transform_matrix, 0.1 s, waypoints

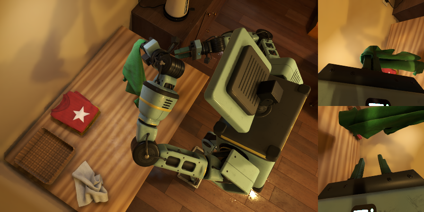R 503 -144 318, 69 69 -22, 16 15 98, 40. L 582 66 567, 80 -35 -49, -53 0 -85, 3. Base. Camera 265 567 1412, 13 -36 -92, -82 -56 10
right matrix: -0.707 0.159 0.689 0.503 0.708 0.154 0.690 -0.144 0.003 0.975 -0.222 0.318; gripper: 0.040
left matrix: -0.293 -0.528 0.797 0.582 -0.938 -0.003 -0.346 0.066 0.186 -0.849 -0.495 0.567; gripper: 0.003
base: 0.000 0.000 0.000

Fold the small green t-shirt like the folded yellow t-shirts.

right matrix: -0.705 0.165 0.690 0.503 0.709 0.158 0.687 -0.143 0.004 0.974 -0.228 0.319
left matrix: -0.291 -0.531 0.796 0.582 -0.938 -0.005 -0.346 0.066 0.188 -0.847 -0.497 0.567; gripper: 0.000
